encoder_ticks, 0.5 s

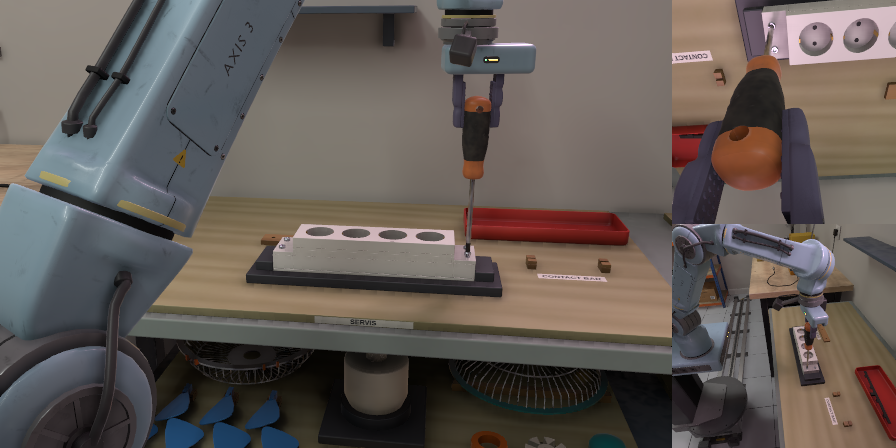R joints 32 32 8 71 -32 92 -60, 566 -264 239, 0 0 -100, -14 99 0, 31. Torso joints 430. Base. Camera -241 -236 367, 94 15 -32, 16 -99 -1
2412,2413,2137,2857,1684,3097,1367,31,430,0,0,2048

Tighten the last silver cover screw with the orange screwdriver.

2335,2444,1996,2803,1754,3128,2015,0,430,0,0,2048
